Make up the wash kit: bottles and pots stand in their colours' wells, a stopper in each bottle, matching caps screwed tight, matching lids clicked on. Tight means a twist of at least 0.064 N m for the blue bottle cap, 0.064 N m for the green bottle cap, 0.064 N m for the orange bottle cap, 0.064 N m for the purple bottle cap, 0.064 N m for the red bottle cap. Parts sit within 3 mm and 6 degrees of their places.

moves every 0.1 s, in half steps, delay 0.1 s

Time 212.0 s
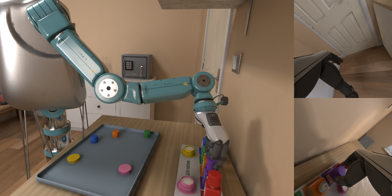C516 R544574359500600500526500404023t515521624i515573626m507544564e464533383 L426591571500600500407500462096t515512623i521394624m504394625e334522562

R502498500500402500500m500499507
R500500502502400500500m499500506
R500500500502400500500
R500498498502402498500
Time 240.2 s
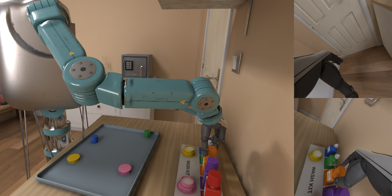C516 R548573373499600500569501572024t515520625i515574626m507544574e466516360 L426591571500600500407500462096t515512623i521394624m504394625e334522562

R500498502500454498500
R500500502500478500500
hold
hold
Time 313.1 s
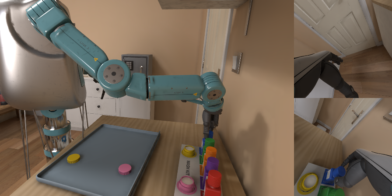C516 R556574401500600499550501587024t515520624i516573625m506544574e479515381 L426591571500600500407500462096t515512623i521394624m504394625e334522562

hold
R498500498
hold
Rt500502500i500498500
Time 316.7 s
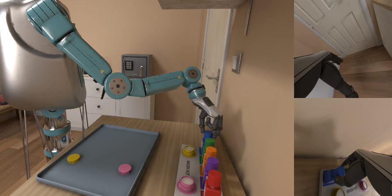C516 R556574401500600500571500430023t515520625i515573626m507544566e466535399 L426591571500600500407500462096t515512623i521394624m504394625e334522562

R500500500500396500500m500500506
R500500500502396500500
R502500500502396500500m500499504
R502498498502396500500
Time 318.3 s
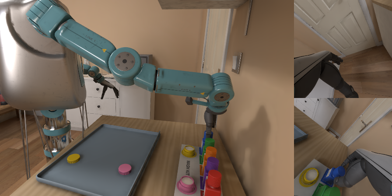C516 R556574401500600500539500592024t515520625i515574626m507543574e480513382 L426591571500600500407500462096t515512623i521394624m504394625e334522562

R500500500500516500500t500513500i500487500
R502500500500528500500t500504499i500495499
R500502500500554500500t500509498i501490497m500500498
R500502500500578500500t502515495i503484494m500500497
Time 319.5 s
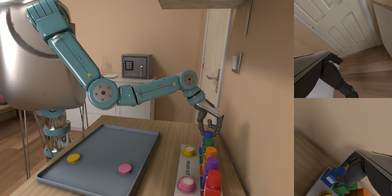C516 R556574400500600501591500459013t515527624i515566626m507543567e464535392 L426591571500600500407500462096t515512623i521394624m504394625e334522562

R500500502498602502500t503518495m500500497
R500500502498602502500
R500498502498592502500
R500498502500576502500m500501499
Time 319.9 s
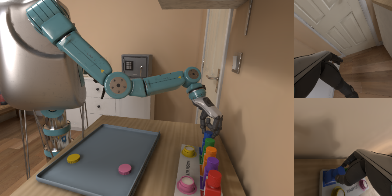C516 R556574401500600500540500408013t515527624i515566626m507543564e475525409 L426591571500600500407500462096t515512623i521394624m504394625e334522562

R500498502500546500500
hold
hold
R500500502500500500500
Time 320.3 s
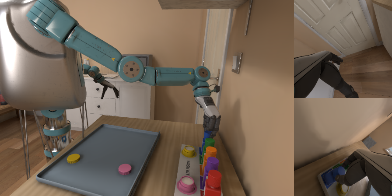C516 R556574401500600500513500401014t514527624i516566626m507544563e480517413 L426591571500600500407500462096t515512623i521394624m504394625e334522562

hold
hold
R500500500500498500500t502512497i501487496
R500500500500494500500t500503499i500497499
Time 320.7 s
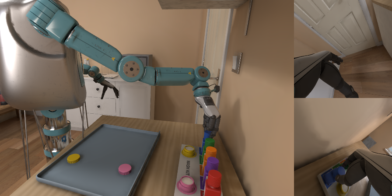C516 R556574401500600500513500401014t514527624i515566626m507544563e480517413 L426591571500600500407500462096t515512623i521394624m504394625e334522562

R498500500500484500500t500499500i500501500
R498500500500472500500t501499500i501501500
R500500498500442502500t501498500i501502500
R502500498500414500500t500498500i500502500
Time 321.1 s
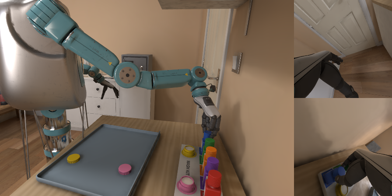C516 R556574401500600500536500407018t515524624i516569626m507544563e475526409 L426591571500600500407500462096t515512623i521394624m504394625e334522562

R500500500500400500500t500494500i500507500m500499503
R498500500500394500500t500496500i500505500m500500506e448542413
R500500500500392500500m500500506
R500500500502392500500m499500506
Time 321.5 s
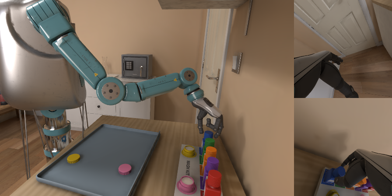C516 R556574401500600499591500458024t515520624i516574626m507544568e464535392 L426591571500600500407500462096t515512623i521394624m504394625e334522562

R500500500502394500500m499500505
R500500498502396500500i499500500
R502500498502412500500m500500502
R502498498502434500500
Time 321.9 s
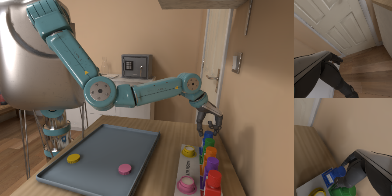C516 R556574401500600499596500529025t515520624i515574626m506544573e463531377 L426591571500600500407500462096t515512623i521394624m504394625e334522562

R502498498502462500500m500500501
hold
hold
hold
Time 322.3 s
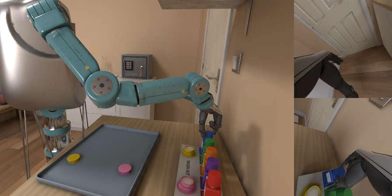C516 R556574401500600500590500545025t515520624i515575626m506543574e465529375 L426591571500600500407500462096t515512623i521394624m504394625e334522562

R500500500500500500500t500505500i500493500
Rt500511500i500488500
Rt501512500i501487500
Rt500506500i500492499
Rt501510497i502487496m500500499
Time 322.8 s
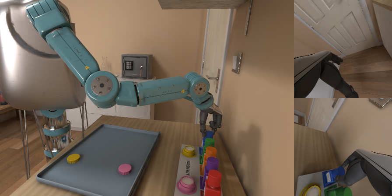C516 R556574401500600500589500545015t515526625i515567627m506544574e465529375 L426591571500600500407500462096t515512623i521394624m504394625e334522562

Rt502522492i504475490m500500497
Rt504534486i506467484
Ri506469486m500500497
Rt504535486i506468485m500500497
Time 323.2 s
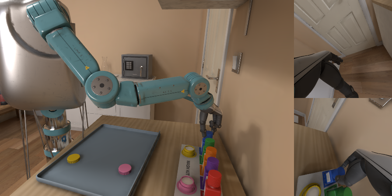C516 R556574401500600500589500545013t515526624i516564625m506544571e465529375 L426591571500600500407500462096t515512623i521394624m504394625e334522562

Rm500500497
Rt504534487i506468486m500500497
hold
R500500500500502500500m500500497
R500500500500508500500
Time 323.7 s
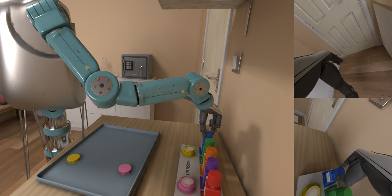C516 R556574401500600500590500545013t515526624i515565626m506544567e465529375 L426591571500600500407500462096t515512623i521394624m504394625e334522562

R500500500500514500500t504534486m500500497
R500500500500520500500
R500500500500524500500
R500500500500526500500i506467485m500501498
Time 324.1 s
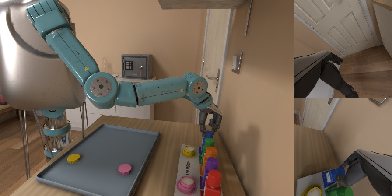C516 R556574401500600500594500534013t515527624i515565626m506544564e464530376 L426591571500600500407500462096t515512623i521394624m504394625e334522562

R500500500500528500500
R498500500500528500500
R498500500500526500500
R500500500500518500500
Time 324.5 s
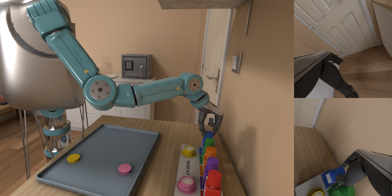C516 R556574401500600500599500515013t514527624i515565626m506545562e462533379 L426591571500600500407500462096t515512623i521394624m504394625e334522562

R500500500500512500500
R500500500500510500500
R500500500500510502500
R500500500500510502500
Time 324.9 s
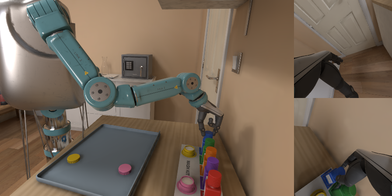C516 R556574401500600500600500506014t513527624i515565626m506545562e462533380 L426591571500600500407500462096t515512623i521394624m504394625e334522562

R500500500500510500500
R498500500500510500500
R498500500500510500500
R500500500500510500500
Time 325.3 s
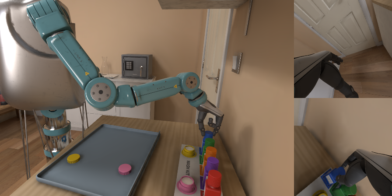C516 R556574401500600500600500499013t513527624i515565626m506545562e462534382 L426591571500600500407500462096t515512623i521394624m504394625e334522562

R500500500500510500500
R500500500500498500500t508533487
hold
hold
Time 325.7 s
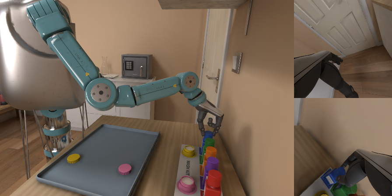C516 R556574401501600500600499497014t512527624i515565626m506545562e462534382 L426591571500600500407500462096t515512623i521394624m504394625e334522562

Rt509534487
hold
Rt507528490i505473489
Rt502511497i501489497
R500498500t499500500i500501500
R500496500500502502500t500499500i500501500
Rt500499500i500501500
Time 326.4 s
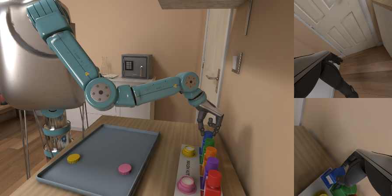C516 R556573401500600500600500497017t512524624i515567626m506545562e462534382 L426591571500600500407500462096t515512623i521394624m504394625e334522562

R500498500t501498500i500501500
R498496500t501496500i500504500m500500501
R496478500500494500500t503491500i501511499m500499506
R488460497500484500500t502488500i500514499m500500507
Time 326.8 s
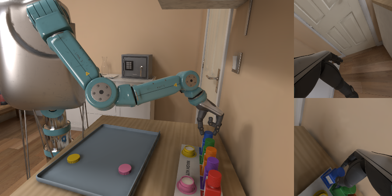C516 R555571401500600500600500498023t513520624i515572626m506544564e462534381 L426591571500600500407500462096t515512623i521394624m504394625e334522562

R465464491500466500500t502488500i500513500m500500506
R437484484500448500500m500500506
R421500482500436500500t501497500m500499505
R417506484500434500500
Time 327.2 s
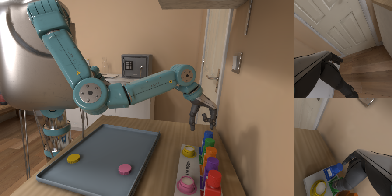C516 R544567398500600499595500532041t515509624i515585626m506544573e455533368 L426591571500600500407500462096t515512623i521394624m504394625e334522562

R417510486502434500500
R415512486502434502500
R411510485500434502500
R407510485500434500500
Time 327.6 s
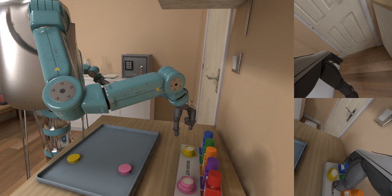C516 R526569395500600499569500572040t515509624i515585626m506543574e444529355 L426591571500600500407500462096t515512623i521394624m504394625e334522562

R401512488502434500500e451486463
R394512490502434502500e451488469
R386514491500434502500
R378514492500436502500
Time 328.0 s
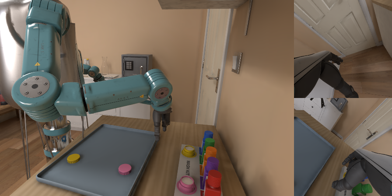C516 R504571393501600500528500596040t515509624i515585626m506543574e433526347 L426591571500600500407500462096t515512623i521394624m504394625e334522562

R372514494500442502500
R370512496500448502500
R369512500500456502500
R369514502500462502500
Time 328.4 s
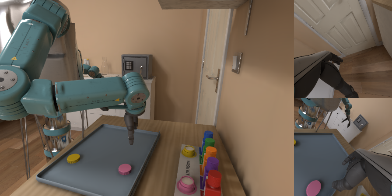C516 R477574392501600500490500600040t515509624i515585626m506543574e417522342 L426591571500600500407500462096t515512623i521394624m504394625e334522562

R369514504500468502500
R369512504500474502500
R371514504500480502500e399474510
R375520506500484502500
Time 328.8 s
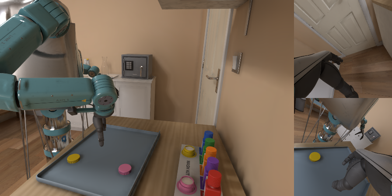C516 R449577392501600500471500596040t515509624i515585626m506543574e396517342 L426591571500600500407500462096t515512623i521394624m504394625e334522562

R391530508500488502500
R411540508500490500500
R441546504
R470544503
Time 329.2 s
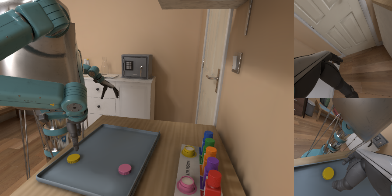C516 R430585394501600500464500593040t515509624i515585626m506543574e382512346 L426591571500600500407500462096t515512623i521394624m504394625e334522562

R490532503
R498516502
R500506500
hold
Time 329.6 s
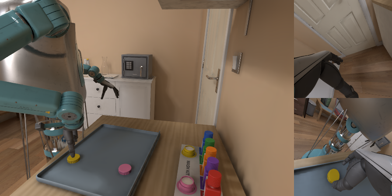C516 R429589394501600500464500593040t515509624i515585626m506543574e381514347 L426591571500600500407500462096t515512623i521394624m504394625e334522562

hold
R502520496500500502500t500503500i500499500
R503540494t500506500i500496500
R501542494e507522511
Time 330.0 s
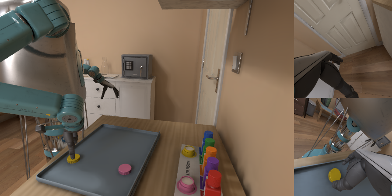C516 R429593393500600500464500593037t515511624i515584626m506543574e383516348 L426591571500600500407500462096t515512623i521394624m504394625e334522562

R500532498t500504500i500496500e503518512
R500518500t500503500i500495500
R500506500t500503500i500495500
Rt500503500i500495500
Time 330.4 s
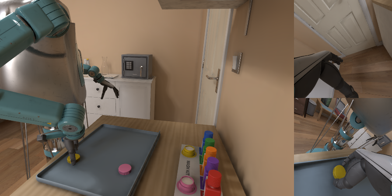C516 R429597393500600500464500593031t515516624i515579626m506543574e383518349 L426591571500600500407500462096t515512623i521394624m504394625e334522562

Rt500504500i500494500
Rt500504500i500494500
R502498498t500504500i500494500
R511482495500498500500t500504500i501493499
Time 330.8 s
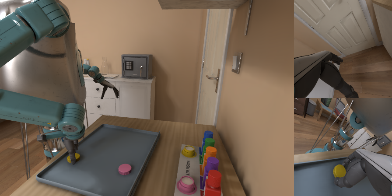C516 R429597393500600500464500593025t515520624i515576626m506543574e383518349 L426591571500600500407500462096t515512623i521394624m504394625e334522562

R523464492500496500500t500501500i501496499
R551454487500496500500t500507499i501492499m500500499
R582456482500496500500t501512498i501488498m500500497
R611464478t501514497i501487497
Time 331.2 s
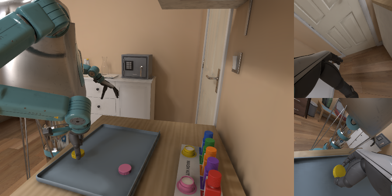C516 R439589391500600500461500592024t515520625i515573626m506543573e391518344 L426591571500600500407500462096t515512623i521394624m504394625e334522562

R627474478t501515497i501486497m500500497
R632484481m500500497e615528493
R632488483500504500500m500500497
R634490485500510500500t501514497m500500497
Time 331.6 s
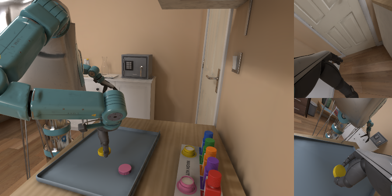C516 R467585387499600500462499592023t515520624i514573625m506544569e415523343 L426591571500600500407500462096t515512623i521394624m504394625e334522562

R634490487498516498500
R633488491498522498500m500500497
R633486497500530498500
R634486503500542498500m500500497
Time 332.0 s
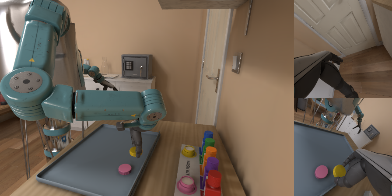C516 R495582385499600500477500597023t515520624i514573625m506544565e437525347 L426591571500600500407500462096t515512623i521394624m504394625e334522562

R632486511500552498500
R621486520498560498500
R608486526498566498500m500501499
R591488533500568498500
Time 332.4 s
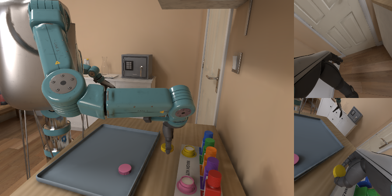C516 R521579388499600500519500598023t515520624i514573625m506544563e451526356 L426591571500600500407500462096t515512623i521394624m504394625e334522562

R579490534500570498500
R569492537500570498500
R561496538500566498500
R539514532500550498500
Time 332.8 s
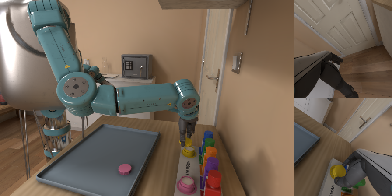C516 R536577395499600500563501577024t515520624i514573625m506545563e454529362 L426591571500600500407500462096t515512623i521394624m504394625e334522562

R520530522500534498500
R505528513498518498500
R500516504
R500506502
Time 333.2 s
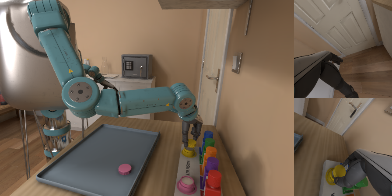C516 R539582398499600500575501566024t515520624i514573625m506545563e453532366 L426591571500600500407500462096t515512623i521394624m504394625e334522562

R500504500
hold
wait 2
R498502500
R498506500
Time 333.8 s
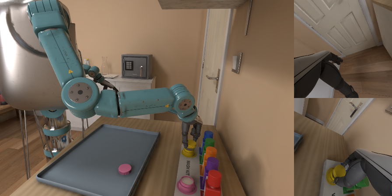C516 R539583398500600500575500567024t515520624i514573625m506545563e453532366 L426591571500600500407500462096t515512623i521394624m504394625e334522562

R498510498
R498510498
R498510500
R500510500
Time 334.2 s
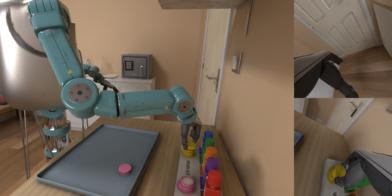C516 R538585398500600500575500567024t515520624i514573625m506545563e452533366 L426591571500600500407500462096t515512623i521394624m504394625e334522562

R500510500
R500508500
R500508500
R500510500
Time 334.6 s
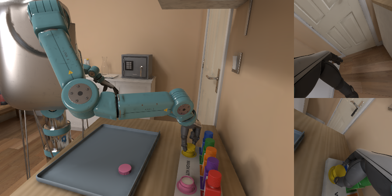C516 R538587398500600500575500567024t515520624i514573625m506545563e452533367 L426591571500600500407500462096t515512623i521394624m504394625e334522562

R500508500
hold
R500504500
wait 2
Rt500508499i501493499
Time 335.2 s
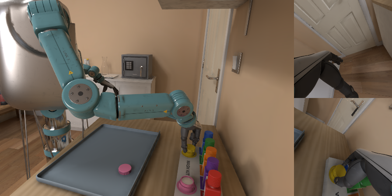C516 R538587398500600500575500567026t515519624i514574625m506545563e453533367 L426591571500600500407500462096t515512623i521394624m504394625e334522562

R500502500t500501500i500499500
R500500500t500499500i500501500
Rt500499500i500502500
R500500500t500498500i500502500
R500496500t500498500i500502500
R500488500t500495500i500504500m500499504
R500480500t500496500m500499507
R500482500i501503500m500498507
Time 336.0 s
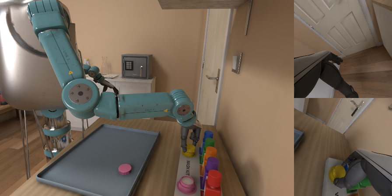C516 R538586398500600500575501567031t515515624i514578625m506544565e453533366 L426591571500600500407500462096t515512623i521394624m504394625e334522562

R500490500i501501500m500500506
R498496500m500501505
Rm500501503
R500500500
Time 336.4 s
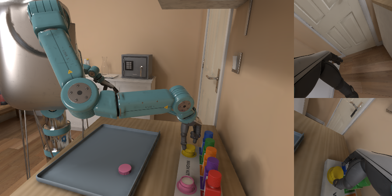C516 R538584398500600500575501567033t515514624i515580625m506543573e452533366 L426591571500600500407500462096t515512623i521394624m504394625e334522562

Rm500500501
Rt500503500i500497500
Rt500509500i500492500
Rt500512500i500488500
Rt500511500i500488500
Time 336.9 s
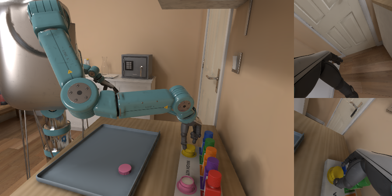C516 R538584398500600500575500567023t515521624i515572625m506544574e452533366 L426591571500600500407500462096t515512623i521394624m504394625e334522562

Rt500510500i500488500
Rt500510500i500495500
Rt500504500i500494500
Rt500504500
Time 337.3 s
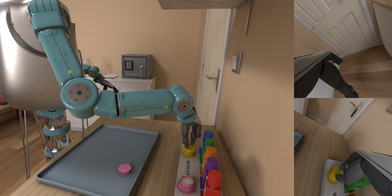C516 R538584398500600500575500567007t515532625i515562626m506544574e452533366 L426591571500600500407500462096t515512623i521394624m504394625e334522562

Rt500502499i500496499
Rt500508498i501493498m500500498
Rt500501500i500499500m499500500
Ri500502501
